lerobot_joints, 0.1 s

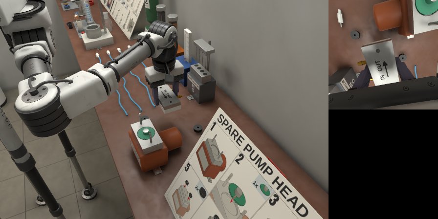R joints 76 90 -85 124 94 -94 -60, 626 -92 116, -1 1 -100, -95 -32 0, 56. Torso joints 624. Base. Camera 601 -773 662, 2 75 -66, 100 -7 -5
{"j1.pos": 75.6, "j2.pos": 90.5, "j3.pos": -84.6, "j4.pos": 124.0, "j5.pos": 94.0, "j6.pos": -94.1, "j7.pos": -60.3, "grip.pos": 51, "t1.pos": 624.2, "forward.pos": 0.0, "left.pos": 0.0, "turn_left.pos": 0.0}

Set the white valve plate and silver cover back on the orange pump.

{"j1.pos": 79.1, "j2.pos": 92.8, "j3.pos": -78.1, "j4.pos": 123.7, "j5.pos": 99.7, "j6.pos": -98.3, "j7.pos": -63.2, "grip.pos": 37, "t1.pos": 624.6, "forward.pos": -0.1, "left.pos": -0.1, "turn_left.pos": 0.0}
